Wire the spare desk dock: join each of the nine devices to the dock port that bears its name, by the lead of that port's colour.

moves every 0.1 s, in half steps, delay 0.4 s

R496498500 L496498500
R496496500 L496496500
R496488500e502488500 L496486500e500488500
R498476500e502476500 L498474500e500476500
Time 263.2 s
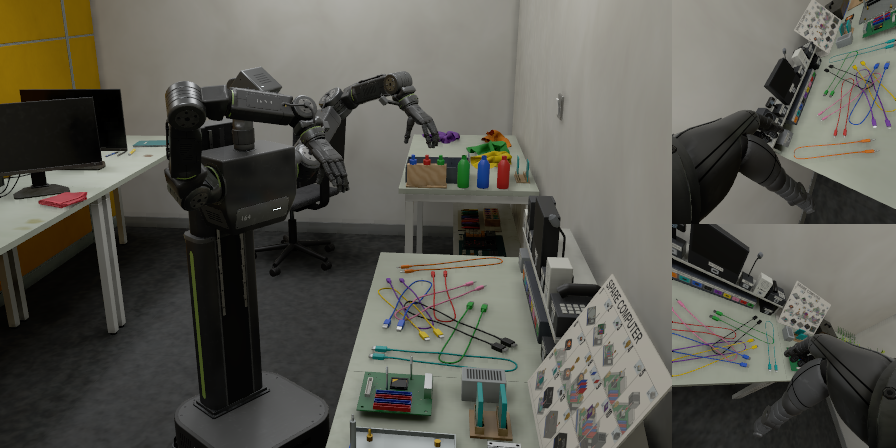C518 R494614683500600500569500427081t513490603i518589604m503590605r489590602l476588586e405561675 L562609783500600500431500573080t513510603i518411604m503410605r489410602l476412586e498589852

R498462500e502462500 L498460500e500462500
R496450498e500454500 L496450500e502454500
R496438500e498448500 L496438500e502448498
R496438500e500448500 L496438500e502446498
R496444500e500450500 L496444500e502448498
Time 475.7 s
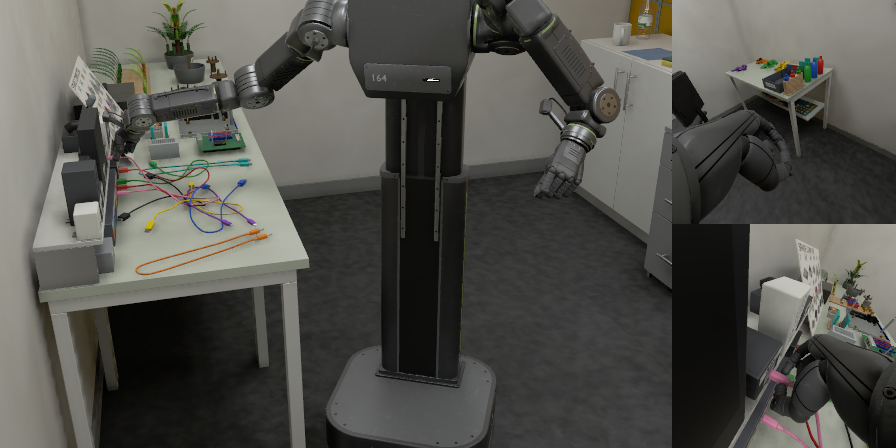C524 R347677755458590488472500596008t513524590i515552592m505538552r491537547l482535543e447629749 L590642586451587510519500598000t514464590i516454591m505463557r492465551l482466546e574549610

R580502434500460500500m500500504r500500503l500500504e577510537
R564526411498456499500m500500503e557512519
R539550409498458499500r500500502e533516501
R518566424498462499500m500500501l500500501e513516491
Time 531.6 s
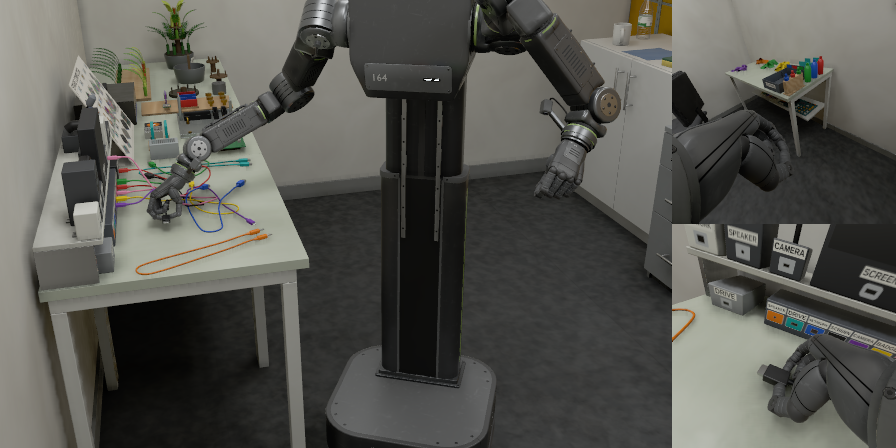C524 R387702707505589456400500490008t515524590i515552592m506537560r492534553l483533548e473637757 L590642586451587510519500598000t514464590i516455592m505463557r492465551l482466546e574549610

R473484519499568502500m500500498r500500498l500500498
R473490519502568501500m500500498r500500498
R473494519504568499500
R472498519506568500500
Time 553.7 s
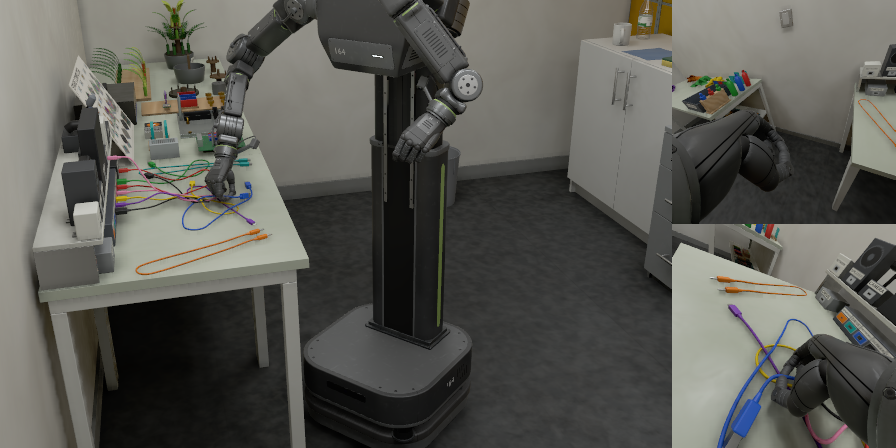C524 R425705739516598489443500418000t516533589i516544591m506538553r492535548l482534543e438630831 L531642640458587526553500585000t514464590i516455592m505463557r492465551l482466546e523549668

R502500501500502500500
hold
hold
hold
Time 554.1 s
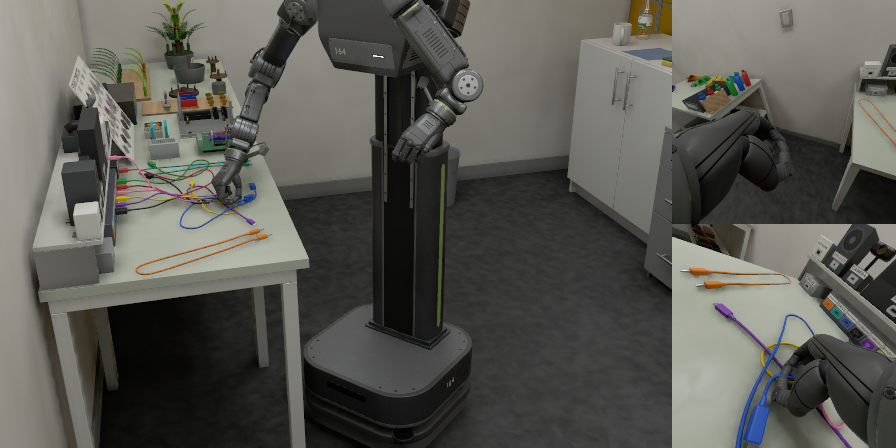C524 R426707738513598488432500427000t516533589i516544591m506538553r491536547l482535543e447636831 L531642640458587526553500585000t514464590i516455592m505463557r492465551l482466546e523549668

hold
hold
hold
hold
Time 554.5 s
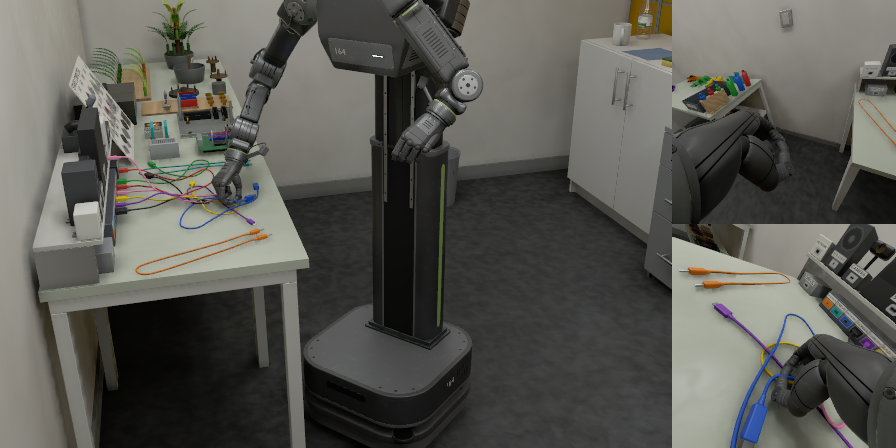C524 R426707738513598488432500427000t516533589i516544591m506538553r491536547l482535543e448637831 L531642640458587526553500585000t514464590i516455592m505463557r492465551l482466546e523549668

hold
hold
hold
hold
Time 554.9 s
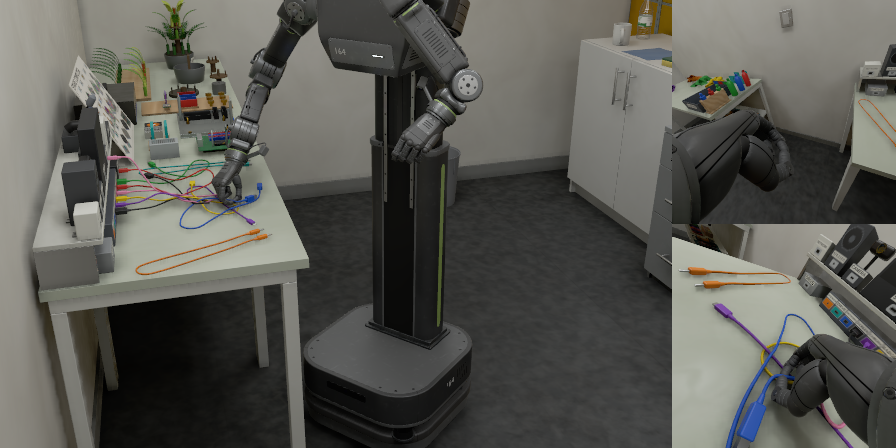C524 R426707738513598488432500427000t516533589i516544591m506538553r491536547l482535543e448637831 L531642640458587526553500585000t514464590i516455592m505463557r492465551l482466546e523549668

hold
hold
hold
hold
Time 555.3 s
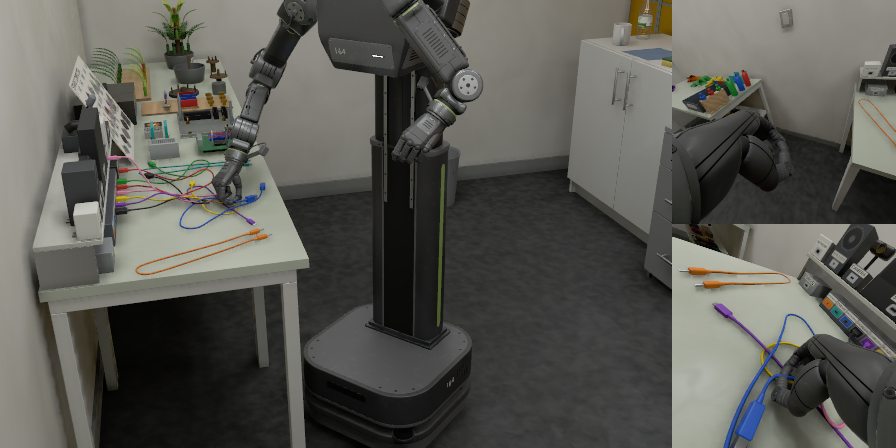C524 R426707738513598488432500427000t516533589i516544591m506538553r491536547l482535543e448637831 L531642640458587526553500585000t514464590i516455592m505463557r492465551l482466546e523549668

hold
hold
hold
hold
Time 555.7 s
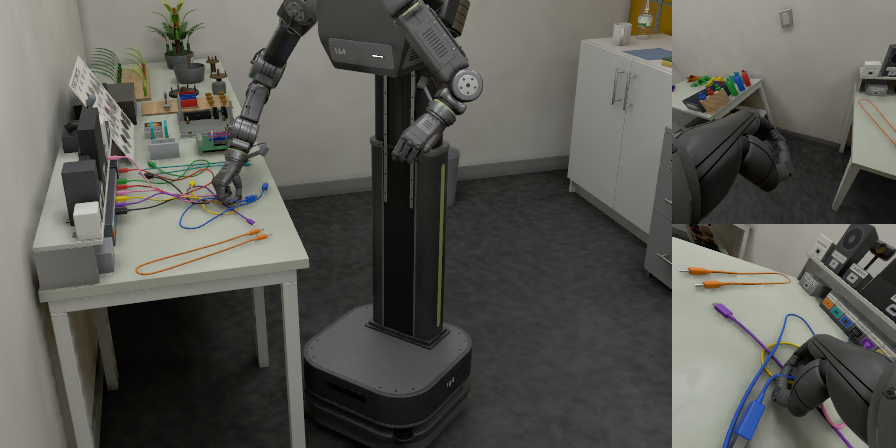C524 R426707738513598488432500427000t516533589i516544591m506538553r491536547l482535543e448637831 L531642640458587526553500585000t514464590i516455592m505463557r492465551l482466546e523549668

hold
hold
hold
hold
